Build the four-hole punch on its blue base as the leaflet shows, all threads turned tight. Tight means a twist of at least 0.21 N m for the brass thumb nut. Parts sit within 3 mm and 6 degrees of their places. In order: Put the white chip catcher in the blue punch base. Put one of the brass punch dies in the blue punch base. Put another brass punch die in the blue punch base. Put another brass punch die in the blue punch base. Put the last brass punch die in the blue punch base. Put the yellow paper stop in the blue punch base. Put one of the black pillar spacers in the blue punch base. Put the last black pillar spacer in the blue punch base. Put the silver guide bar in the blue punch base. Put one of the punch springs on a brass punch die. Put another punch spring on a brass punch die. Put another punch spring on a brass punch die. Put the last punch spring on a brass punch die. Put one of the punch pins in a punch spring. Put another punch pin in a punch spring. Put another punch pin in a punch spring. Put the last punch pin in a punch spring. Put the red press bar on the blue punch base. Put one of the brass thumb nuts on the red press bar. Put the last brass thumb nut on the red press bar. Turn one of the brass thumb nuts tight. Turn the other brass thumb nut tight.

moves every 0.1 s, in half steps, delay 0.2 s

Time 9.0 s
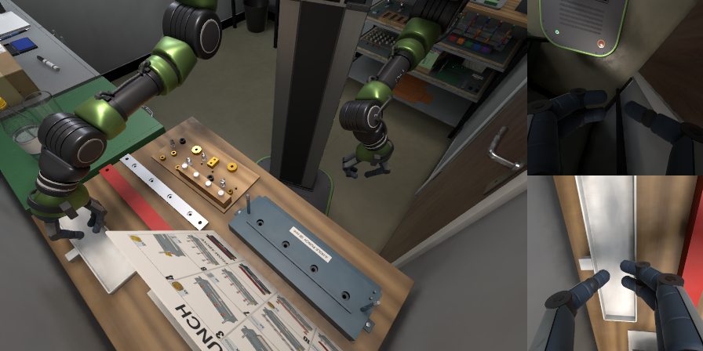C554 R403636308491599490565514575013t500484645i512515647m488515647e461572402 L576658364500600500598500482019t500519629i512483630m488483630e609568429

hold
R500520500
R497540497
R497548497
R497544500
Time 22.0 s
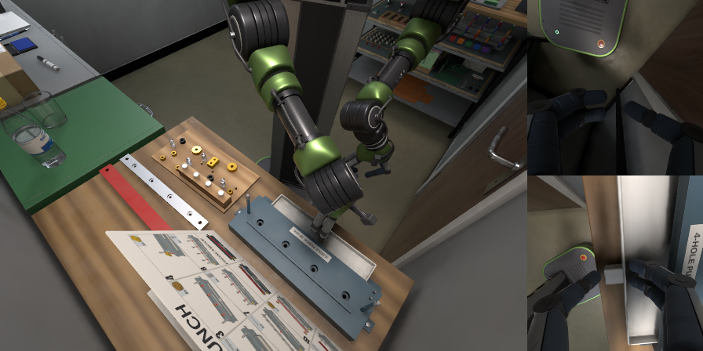C554 R543645319501600495434496425038t500472645i512527647m488527646e498563384 L577658364500600500598500482019t500519629i512483630m488483630e609568429

R499490501
R499474501
R508464517503502500500
R525462546506502500500
R540478567507502501500
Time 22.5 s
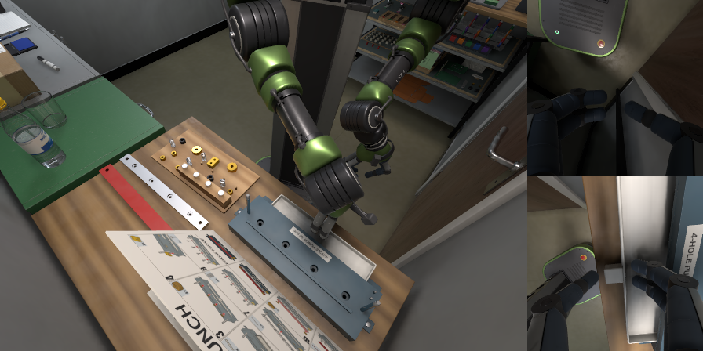C554 R543644318501600494434496425042t500470646i512528647m488529646e498563384 L576658364500600500598500482019t500519629i512483630m488483630e609568429

R547502577507502501500
R536522563507502501500
R515534533506500500500
R494532500
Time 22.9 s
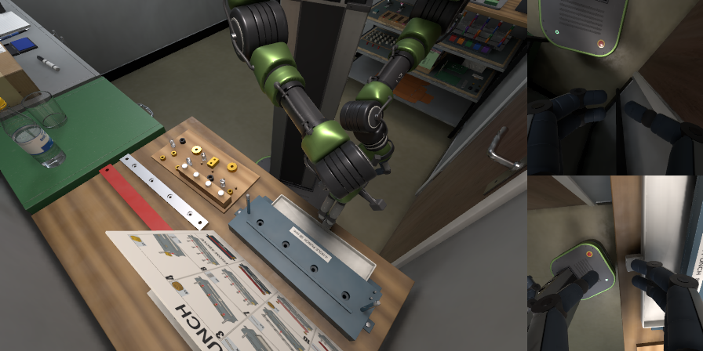C554 R548640327500600498433498425042t500470646i512528647m488529646e498566390 L576658364500600500598500482019t500519629i512483630m488483630e609568429

R478520480
R469510469
R466502466i500501500
R464502463
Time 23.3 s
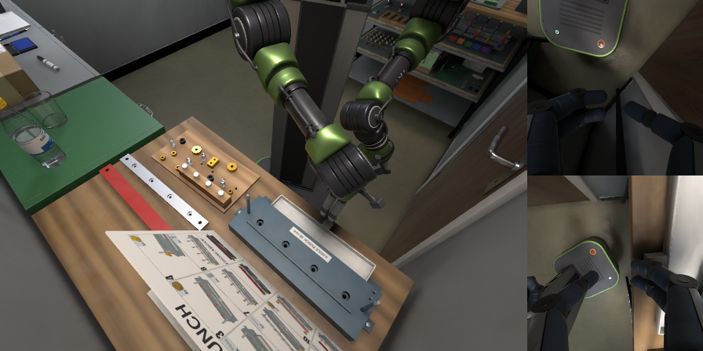C554 R549645329500600500433500425041t500470646i512528647m488529646e499566390 L577658364500600500598500482019t500519629i512483630m488483630e609568429

R462502464i500506501
R465502467i500508502
R472502474i500511502
R482502484i500506501
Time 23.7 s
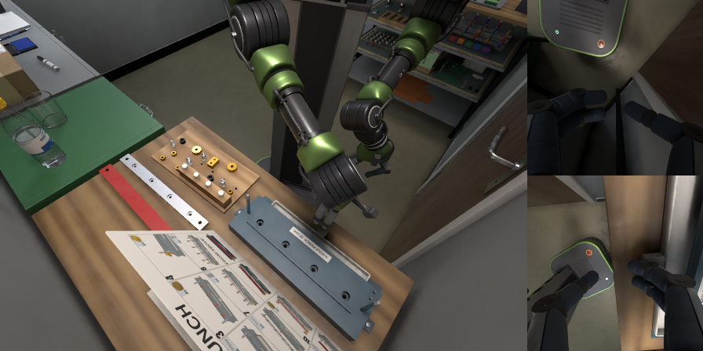C554 R545645324500600500434500425039t500470646i512524645m488529646e498563385 L577658364500600500598500482019t500519629i512483630m488483630e609568429

hold
R494498497i500505501
Ri500507501
Ri500508501
